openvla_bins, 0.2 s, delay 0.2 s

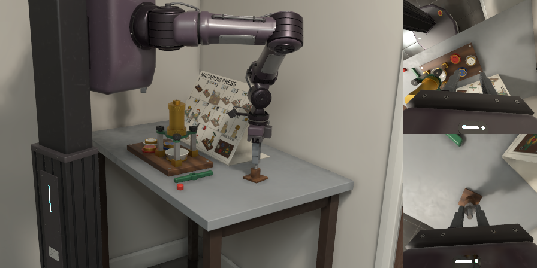R 180 81 1681, -2 96 29, 27 -27 92, 26. L -213 -171 1900, -2 96 28, -7 -28 96, 47. Base. Camera 630, 2 -96 -29

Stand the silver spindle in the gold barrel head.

125 98 120 129 110 121 0 128 128 128 128 128 128 110 128 128 128
